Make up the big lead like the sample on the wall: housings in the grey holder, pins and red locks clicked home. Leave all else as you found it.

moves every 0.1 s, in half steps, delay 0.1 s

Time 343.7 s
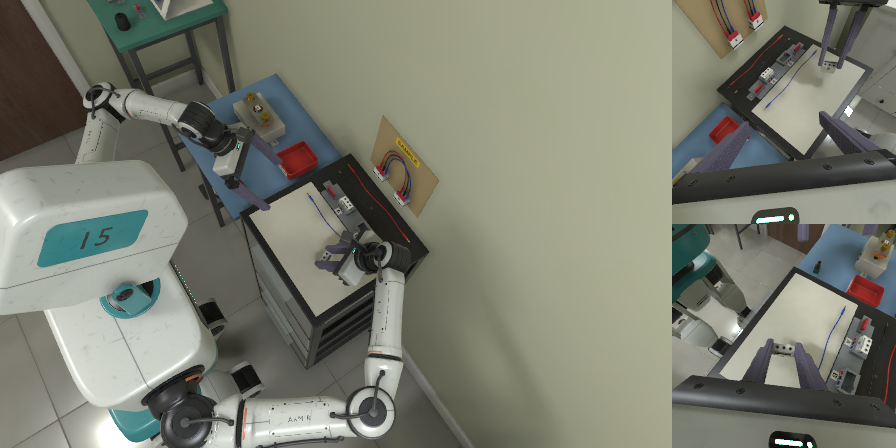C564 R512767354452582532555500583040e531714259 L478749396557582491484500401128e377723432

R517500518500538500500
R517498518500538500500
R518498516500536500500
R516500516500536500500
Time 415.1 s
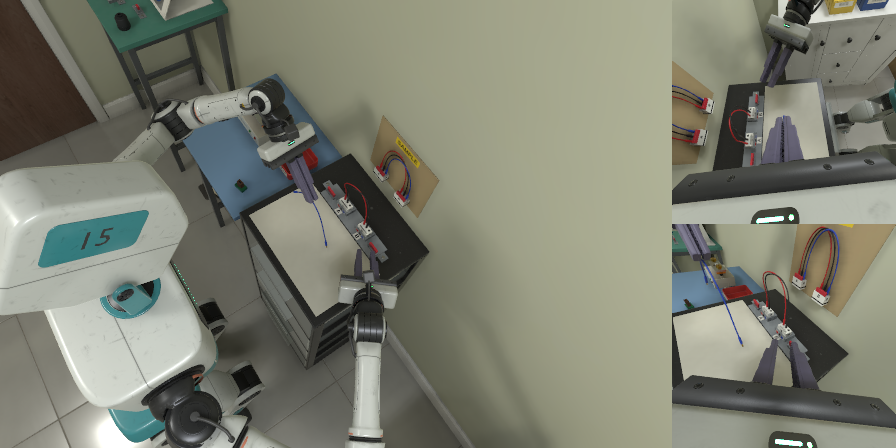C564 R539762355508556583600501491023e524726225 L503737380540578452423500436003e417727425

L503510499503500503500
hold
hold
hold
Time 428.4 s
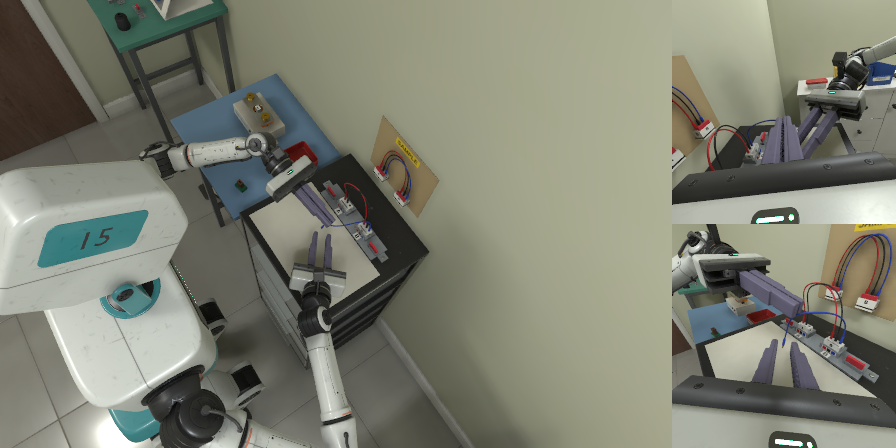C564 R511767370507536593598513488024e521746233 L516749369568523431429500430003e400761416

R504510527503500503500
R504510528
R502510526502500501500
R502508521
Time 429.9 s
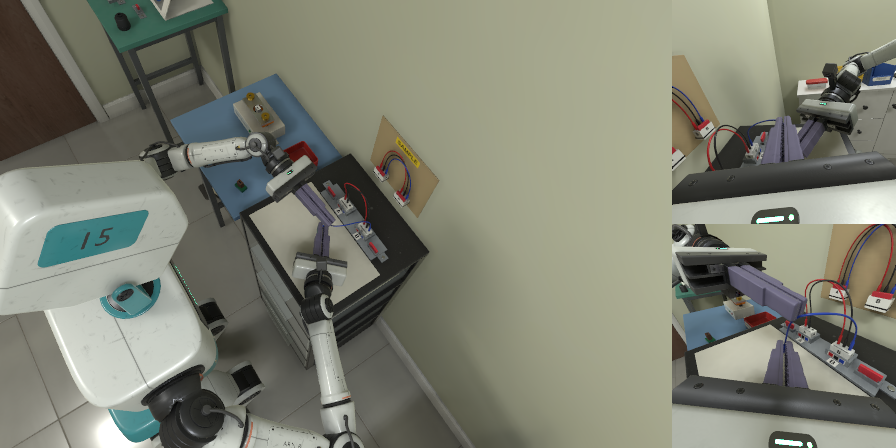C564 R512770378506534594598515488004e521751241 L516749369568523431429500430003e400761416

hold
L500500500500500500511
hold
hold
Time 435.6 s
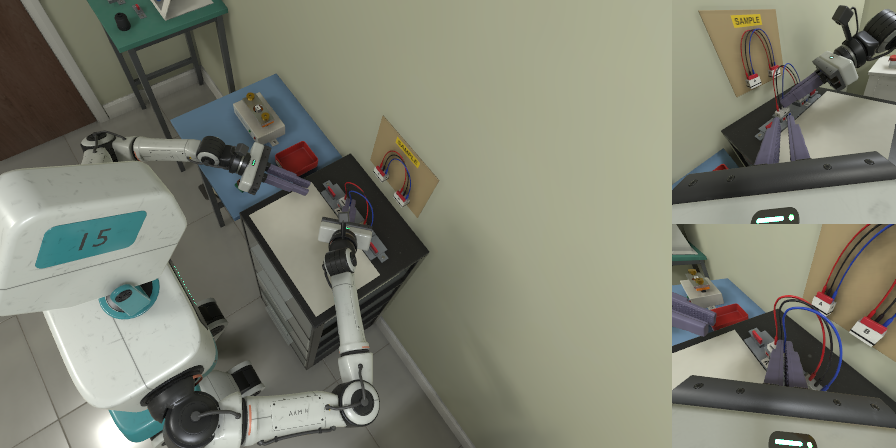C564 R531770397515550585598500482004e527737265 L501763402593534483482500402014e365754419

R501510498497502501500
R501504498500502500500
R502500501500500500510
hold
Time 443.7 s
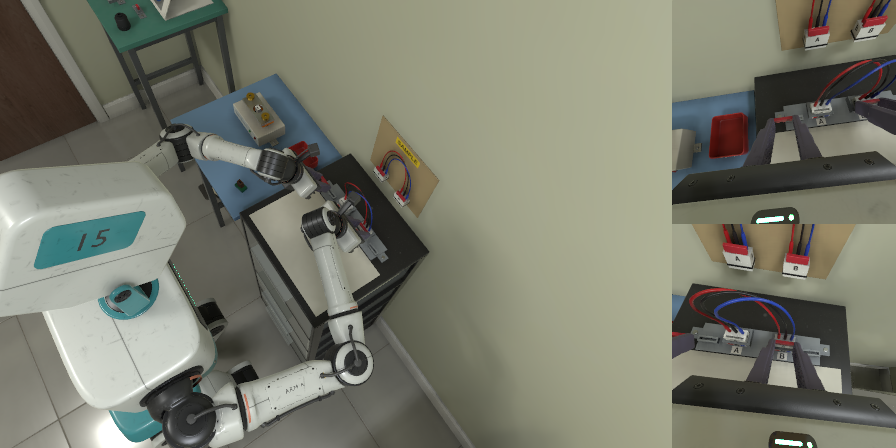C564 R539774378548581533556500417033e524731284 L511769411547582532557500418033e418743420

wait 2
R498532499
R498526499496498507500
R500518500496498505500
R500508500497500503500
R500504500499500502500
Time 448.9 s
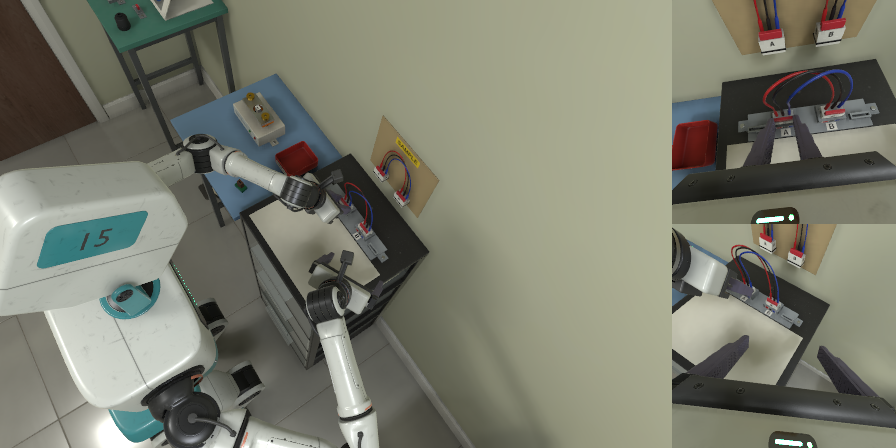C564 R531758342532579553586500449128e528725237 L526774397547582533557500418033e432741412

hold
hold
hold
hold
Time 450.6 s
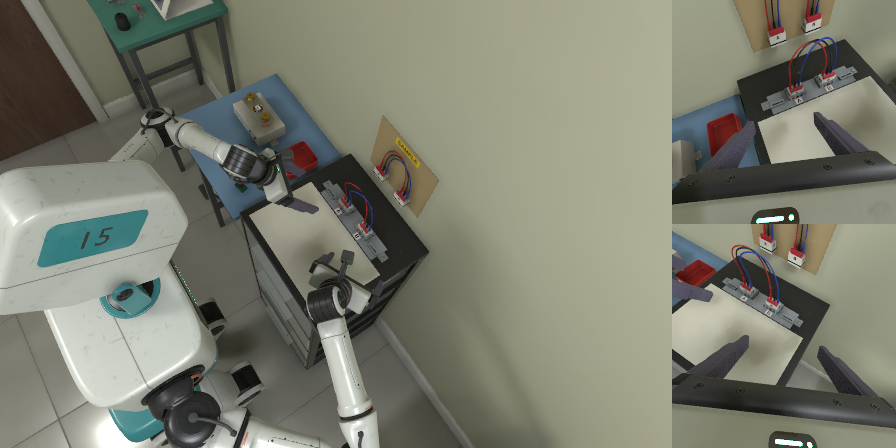C564 R531758342532579553586500449128e528725236 L499761399558580518530500405120e403736428

L463488511500516500500
L484496505
L497498503500502500500
hold
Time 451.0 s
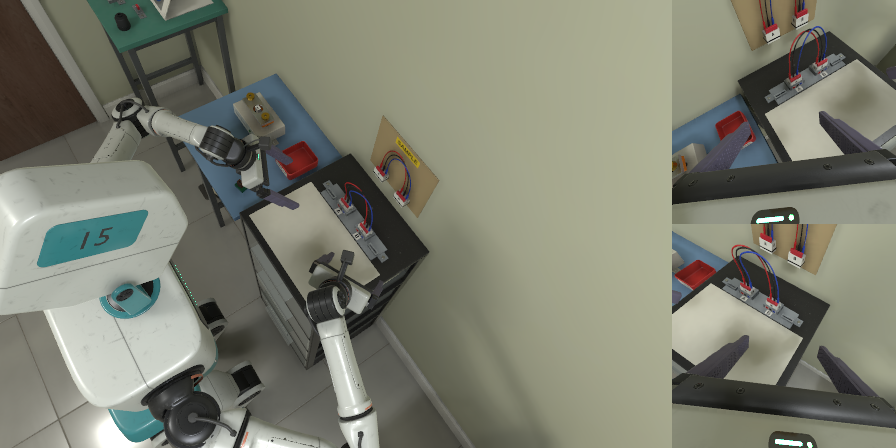C564 R531758342532579553586500449128e528725236 L490758402560579510517500401128e389733430

hold
hold
hold
hold
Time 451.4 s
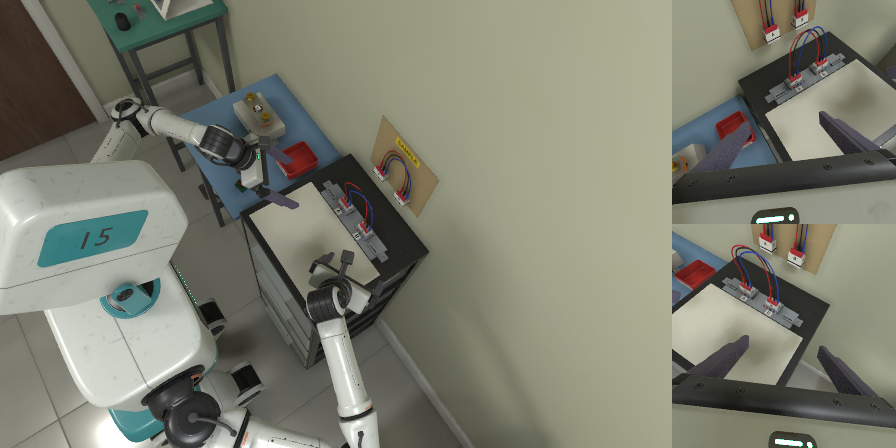C564 R532758342532579553586500449128e528725236 L490758402561579510516500401128e389733430

hold
hold
hold
hold
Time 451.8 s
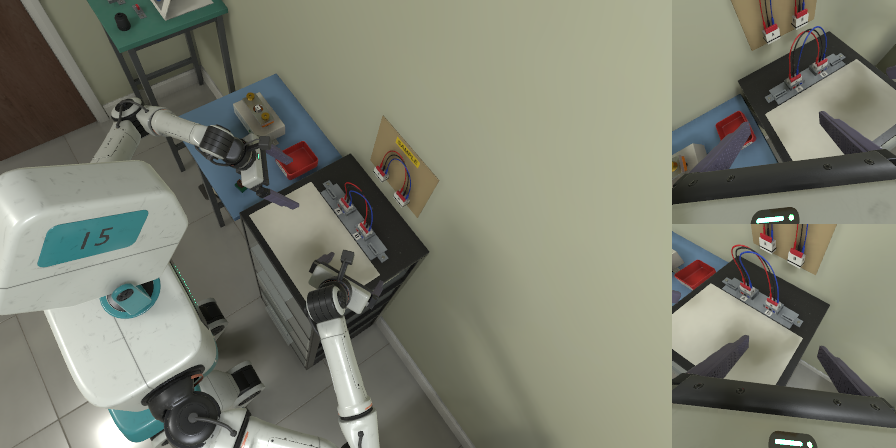C564 R532758342532579553586500449128e528725237 L490758402561579510517500401128e389733430

done
